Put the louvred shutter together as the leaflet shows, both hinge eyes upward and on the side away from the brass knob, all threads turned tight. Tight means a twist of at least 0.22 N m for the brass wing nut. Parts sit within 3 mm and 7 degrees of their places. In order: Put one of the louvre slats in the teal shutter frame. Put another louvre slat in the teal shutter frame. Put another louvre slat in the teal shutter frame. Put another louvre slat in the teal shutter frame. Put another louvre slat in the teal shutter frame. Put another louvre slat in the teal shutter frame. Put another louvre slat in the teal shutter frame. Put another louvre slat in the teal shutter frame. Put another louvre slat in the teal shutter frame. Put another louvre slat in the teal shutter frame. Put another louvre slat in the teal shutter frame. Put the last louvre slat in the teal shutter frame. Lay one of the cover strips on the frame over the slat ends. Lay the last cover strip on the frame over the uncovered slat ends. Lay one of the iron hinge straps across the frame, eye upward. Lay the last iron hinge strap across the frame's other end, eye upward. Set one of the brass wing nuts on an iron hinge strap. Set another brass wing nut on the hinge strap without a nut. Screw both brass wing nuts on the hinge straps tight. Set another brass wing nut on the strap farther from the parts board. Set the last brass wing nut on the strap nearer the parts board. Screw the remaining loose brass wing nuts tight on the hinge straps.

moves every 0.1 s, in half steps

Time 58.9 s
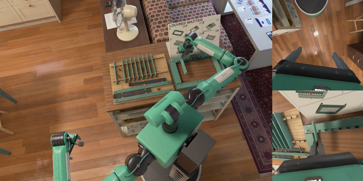C562 R556850501477597496596523517006e638800441 L379812317500600500470500405110e394784229

R619504498497500516500e546536419
R620504500497500516500e538534424
R620504500497500516500e530530431
R621502498497500516500e523526440
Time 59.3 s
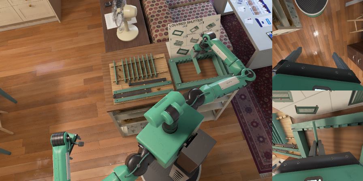C562 R582852501466594494592535517006e647808424 L379812317500600500470500405110e394784229

R619502498497500516500e517520449
R620502500497500516500e511516462
R620504500497500516500e507514472
R620504500497500516500e504512482
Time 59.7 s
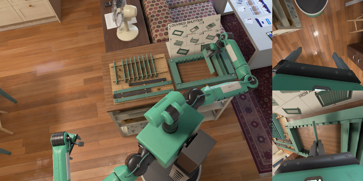C562 R611853501453588492587548516006e649812414 L379812317500600500470500405110e394784229

R614506498497500514500e501508491
R602510498499500513500e499504503
R576520497498500511500e496504508
R545530496498500507500
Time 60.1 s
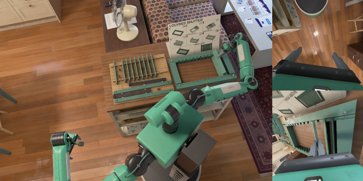C562 R630856501445583490581556515006e649814414 L379812317500600500470500405110e394784229

R516532496499500503500
R496524495
R492512496500500500500
hold
